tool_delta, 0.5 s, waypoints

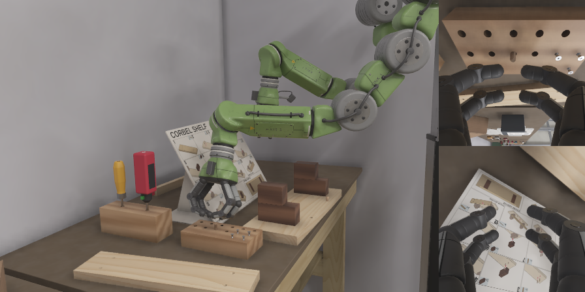R 138 200 1350, -14 99 -1, 9 0 -100, 39, tips 18 -28 147, 18 27 147, -18 27 147, -18 -27 147. L -32 348 951, -19 92 -34, 86 0 -51, 19, tips 18 17 131, 18 -17 131, -18 -17 131, -18 18 131. Base. Camera 420, -1 17 98, 100 4 0

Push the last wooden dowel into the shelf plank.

R500500500500500500501t500500500i500500500m500500500r500500500 L483498460507533525500t500499500i500500500m500500500r500500500 B500500500
